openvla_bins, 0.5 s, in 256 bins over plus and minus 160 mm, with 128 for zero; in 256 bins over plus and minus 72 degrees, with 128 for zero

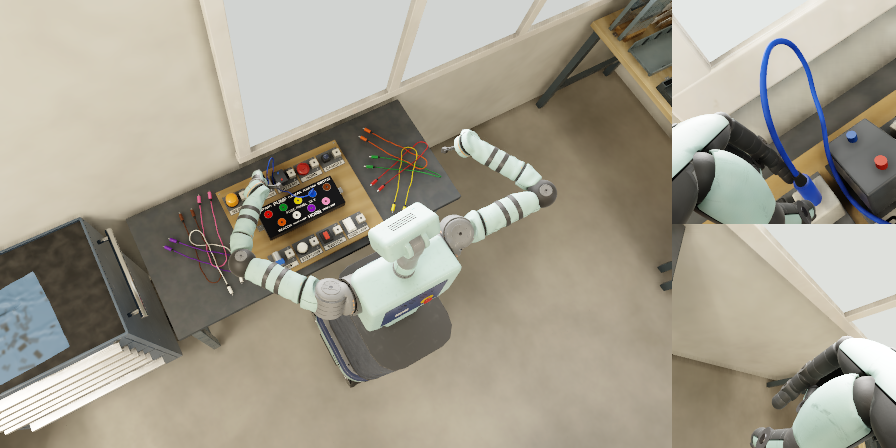R 480 -290 1878, 18 38 91, 20 -92 35, 11, tips 13 23 104, 13 55 105, 5 37 63. L -276 -164 1961, 21 20 96, 45 85 -27, 9, tips 13 -25 104, 14 -56 105, 5 -37 55. Base. Camera 2694, 7 -33 -94

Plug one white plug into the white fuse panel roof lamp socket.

128 128 128 128 128 128 33 128 128 128 128 128 128 128 128 128 118 141 51 121 108 113 31 128 128 128 128 128 128 128 129 132 128 128 128
